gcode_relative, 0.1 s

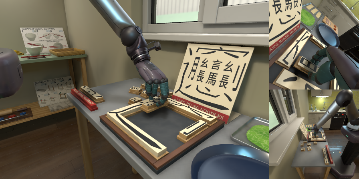R 509 -122 60, 0 0 -100, 1 -100 0, 24, tips 14 26 124, 24 65 126, 6 66 125, -10 43 56, -22 42 51. Base. Camera 146 -486 288, 56 75 -35, 80 -60 -1

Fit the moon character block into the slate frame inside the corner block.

G91 G1 X0.0 Y-0.4 Z-5.3 A-0.2 B-0.1 C-0.3 S9.7
M100 (middle) -0.2 -1.0 -0.2
